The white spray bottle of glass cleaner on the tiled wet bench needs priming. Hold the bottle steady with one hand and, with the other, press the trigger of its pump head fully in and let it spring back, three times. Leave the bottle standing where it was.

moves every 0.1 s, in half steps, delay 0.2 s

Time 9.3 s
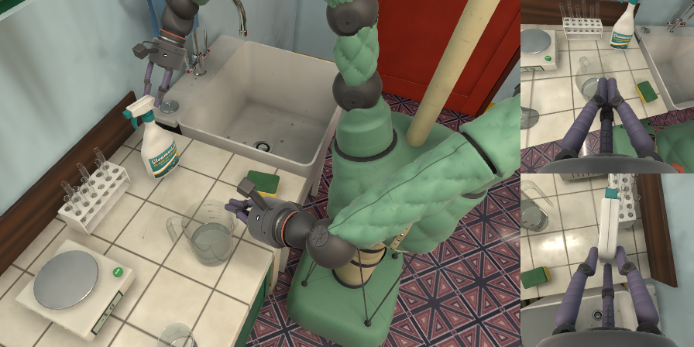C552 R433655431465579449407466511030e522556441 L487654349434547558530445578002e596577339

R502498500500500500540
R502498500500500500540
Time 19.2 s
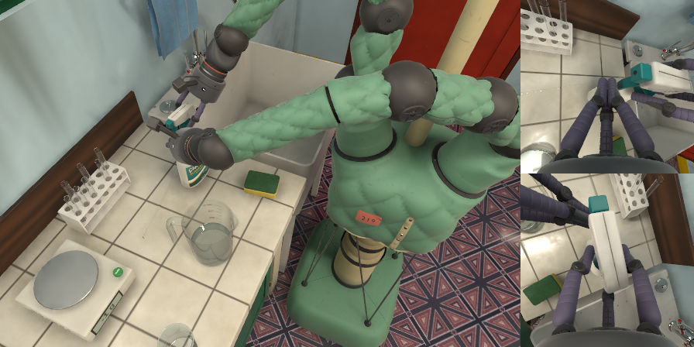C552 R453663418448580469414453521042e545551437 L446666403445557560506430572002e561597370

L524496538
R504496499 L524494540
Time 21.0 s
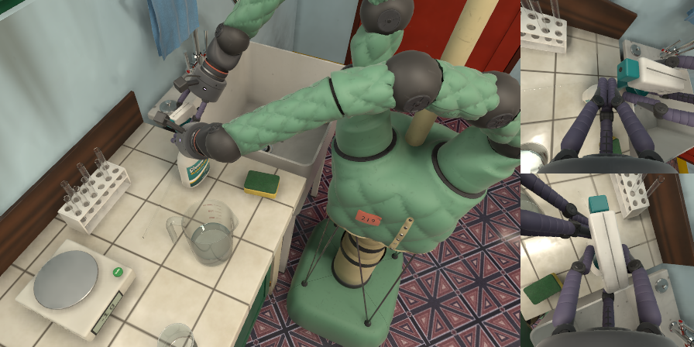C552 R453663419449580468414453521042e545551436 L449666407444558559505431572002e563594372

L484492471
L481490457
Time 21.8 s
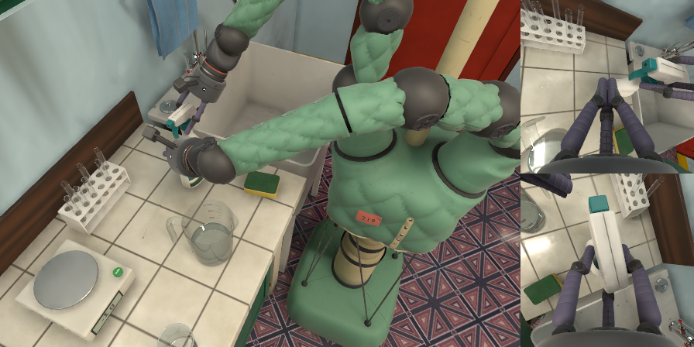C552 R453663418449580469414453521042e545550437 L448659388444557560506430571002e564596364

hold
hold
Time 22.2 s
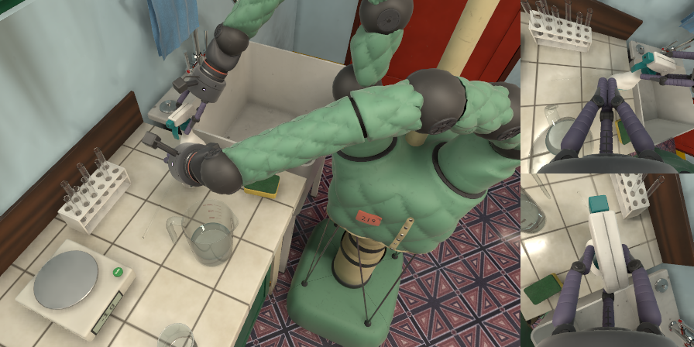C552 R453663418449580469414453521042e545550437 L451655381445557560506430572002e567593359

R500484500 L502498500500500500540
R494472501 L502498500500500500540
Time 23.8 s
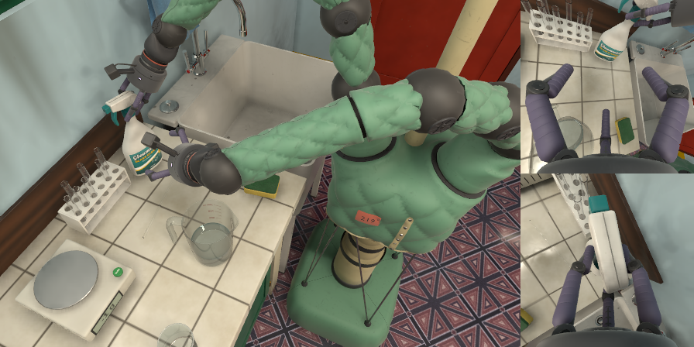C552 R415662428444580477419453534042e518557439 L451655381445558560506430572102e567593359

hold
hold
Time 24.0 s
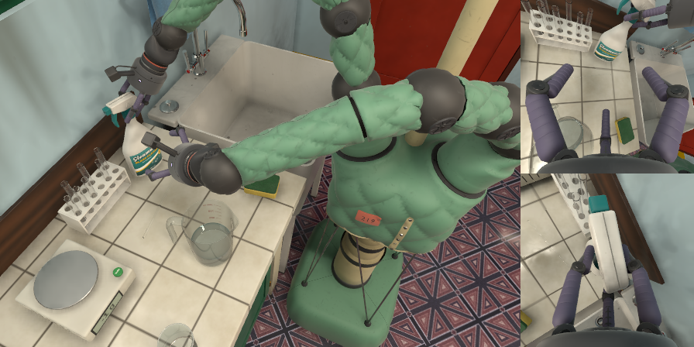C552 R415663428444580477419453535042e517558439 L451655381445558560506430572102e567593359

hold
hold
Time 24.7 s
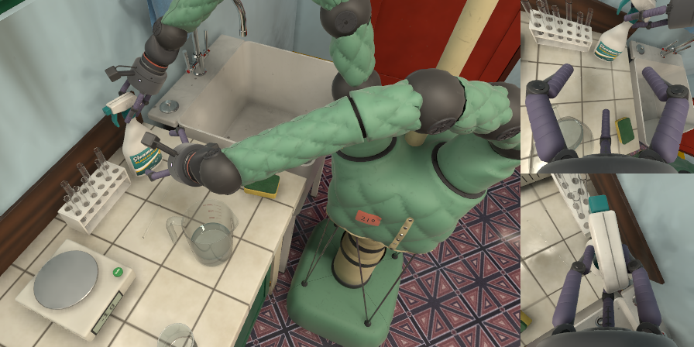C552 R415663428444580477419453535042e517558439 L450655381445558560506430572102e567593359

hold
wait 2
R504496501500500500540
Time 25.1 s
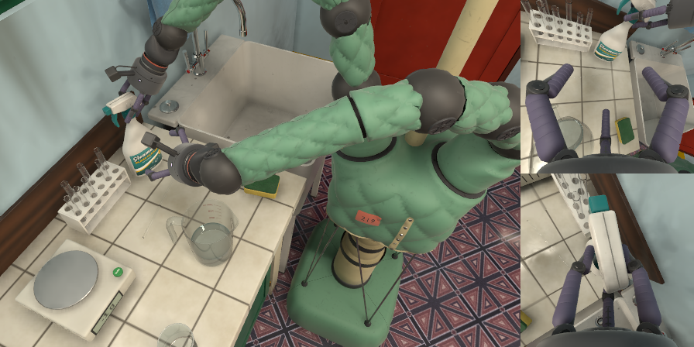C552 R415663428444580477419453535042e517558439 L451655381445558560506430572102e567593359

R504496501500500500540
R504496501500500500540
R504496501500500500540
R504496501500500500540
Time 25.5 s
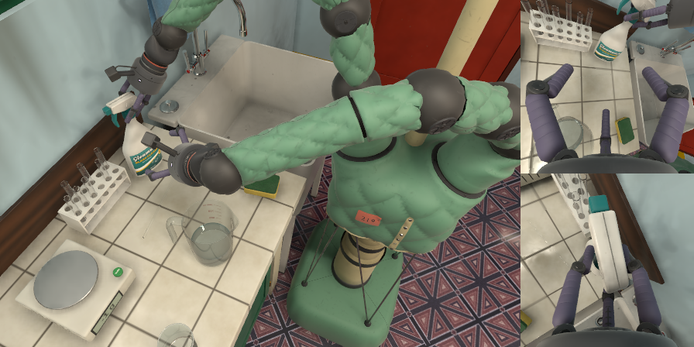C552 R415663428444580477419453535042e516558439 L451655381445558560506430572102e567593359

R504500501500500500540
R504500501500500500528
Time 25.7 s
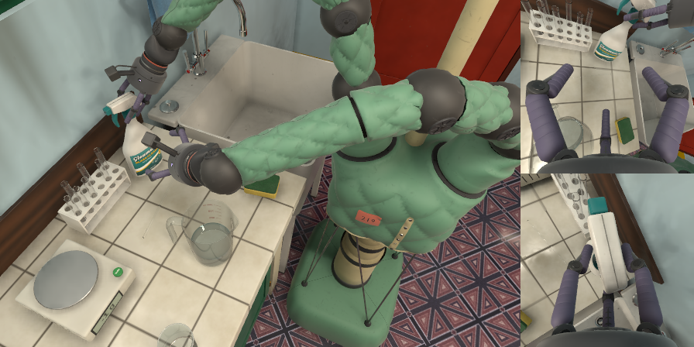C552 R415663428444580477419453535056e517558439 L451655381445558560506430572102e567593359

hold
hold
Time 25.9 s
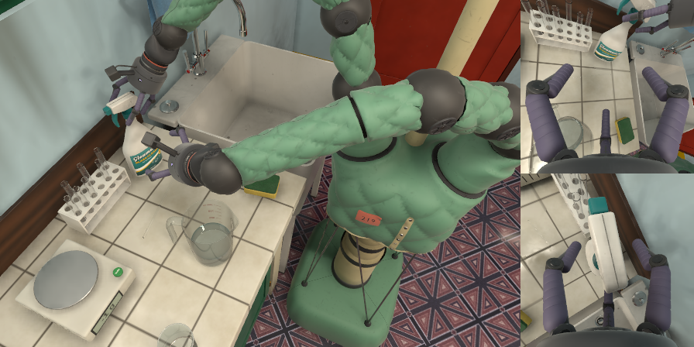C552 R415663428444580477419453535083e517558439 L451655381445558560506430572102e567593359

hold
R505492503
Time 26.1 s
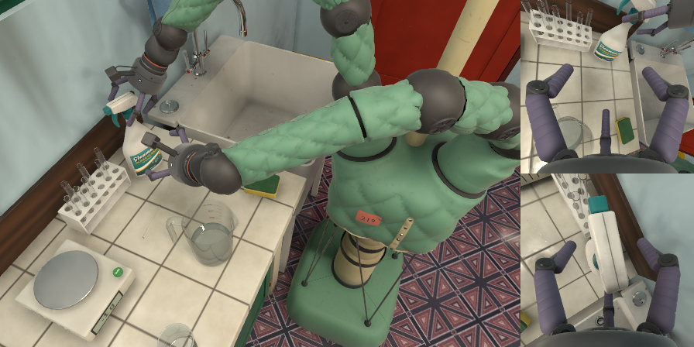C552 R415663428444580477419453535100e516558439 L451655381445558560506430572102e567593359

R516480507
R529462511
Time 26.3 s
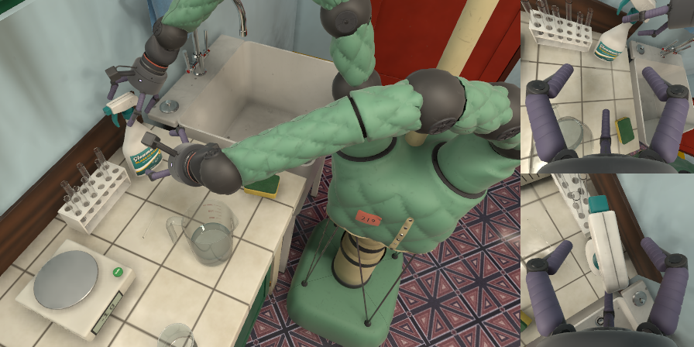C552 R415663428444580477419453535102e516558439 L451655381445558560506430572102e567593359

R548438515499498504500
R560418517496496509500
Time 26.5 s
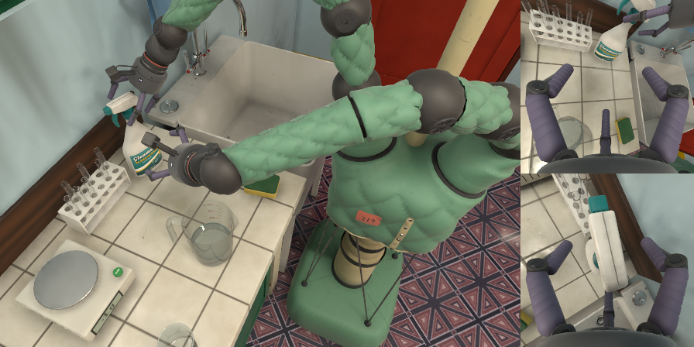C552 R415663428444580477419453534102e517558439 L451655381445558560506430572102e567593359

R570408515495494515500
R571408510493492518500
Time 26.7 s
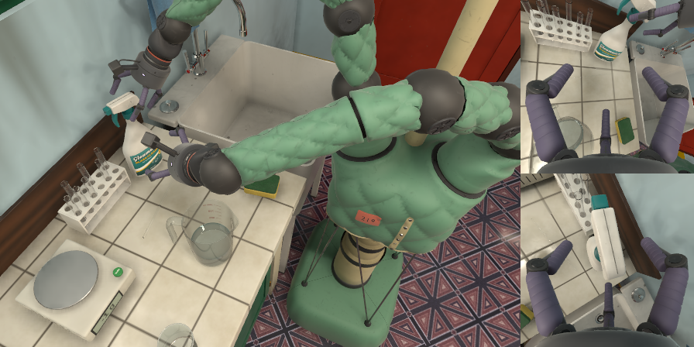C552 R418658429444579477419453534102e522555439 L450655381445558560506430572102e567593359

R562420506494490520500
R549436502493490518500
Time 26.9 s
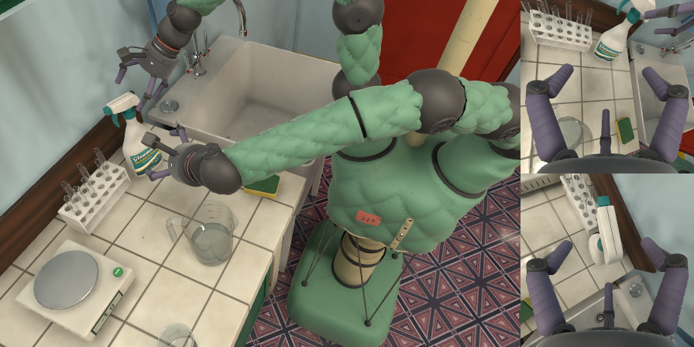C552 R424651431441577475420450534102e531552438 L451655381445558560506430571102e567593359

R531462500
hold
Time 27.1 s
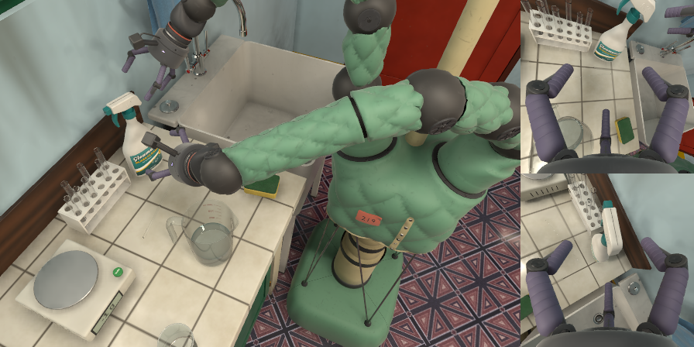C552 R429644431437573472423446533102e539549437 L451655381445557560506430571102e567593359

hold
hold
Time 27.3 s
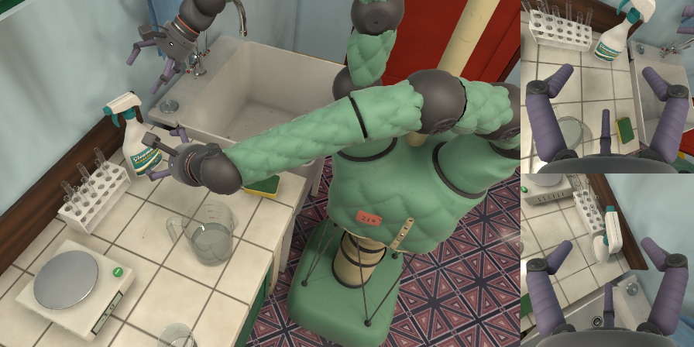C552 R433640431435569469424443532102e544548435 L451655381445558560506430571102e567593359

hold
hold
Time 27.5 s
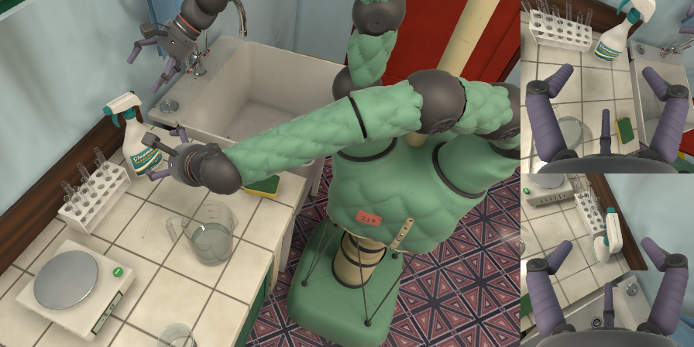C552 R433639431435569469424443532102e544548435 L451655381445558560506430572102e567593359

hold
hold
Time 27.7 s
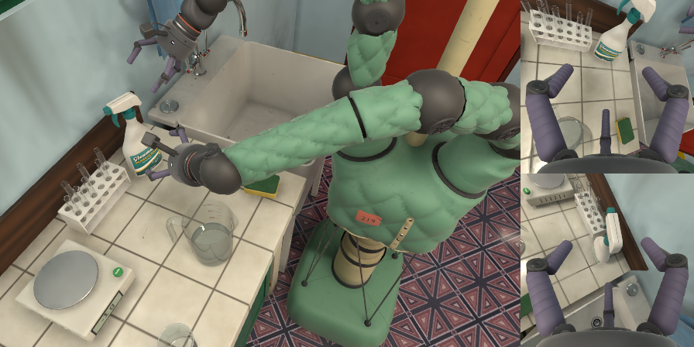C552 R433639431435569469424443532102e544548435 L451655381445558560506430572102e567593359

R504498501
hold
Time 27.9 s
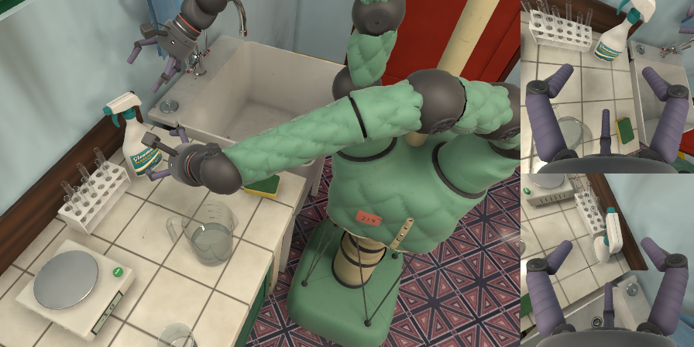C552 R433639431435569469424443532102e544548435 L451655381445558560506430572102e567593359

hold
hold
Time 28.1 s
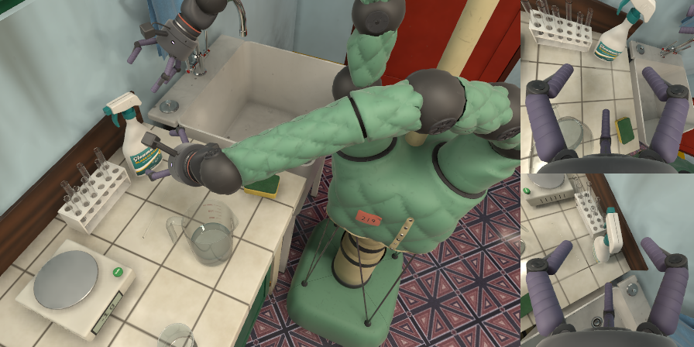C552 R433639431435569469424443532102e544548435 L451655381445558560506430572102e567593359

hold
hold
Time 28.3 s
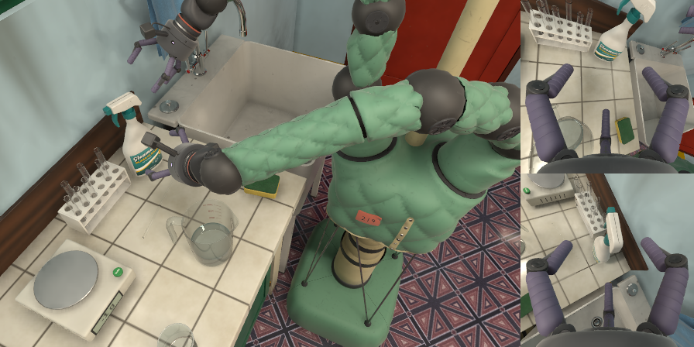C552 R433639431435569469424443532102e544548435 L451655381445558560506430572102e567593359

done
